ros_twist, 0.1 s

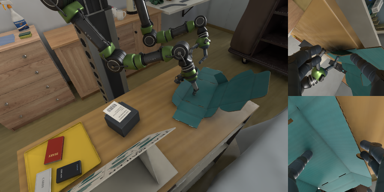R 581 86 849, -11 25 -96, -96 22 17, 92, tips 0 -55 145, 12 54 147, -12 55 147. L 496 305 882, 13 -80 -58, 77 45 -45, 55, tips 0 36 145, 12 -36 147, -12 -36 147. Base. Camera 867 -492 1430, -52 46 -72, 71 70 -8

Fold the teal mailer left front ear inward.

right_twist: {linear: {x: 0.000, y: 0.000, z: 0.000}, angular: {x: 0.00, y: 0.00, z: 0.00}}
right_gripper: {position: 0.077}
right_thumb: {thumb_x: 0.000, thumb_y: 0.000, thumb_z: 0.000}
right_index: {index_x: 0.000, index_y: 0.000, index_z: 0.000}
right_middle: {middle_x: 0.000, middle_y: 0.000, middle_z: 0.000}
left_twist: {linear: {x: -0.026, y: -0.002, z: -0.004}, angular: {x: 0.03, y: -0.05, z: -0.08}}
left_gripper: {position: 0.056}
left_thumb: {thumb_x: 0.000, thumb_y: 0.000, thumb_z: 0.000}
left_index: {index_x: 0.000, index_y: 0.000, index_z: 0.000}
left_middle: {middle_x: 0.000, middle_y: 0.000, middle_z: 0.000}
cmd_vel: {linear: {x: 0.000, y: 0.000}, angular: {z: 0.00}}
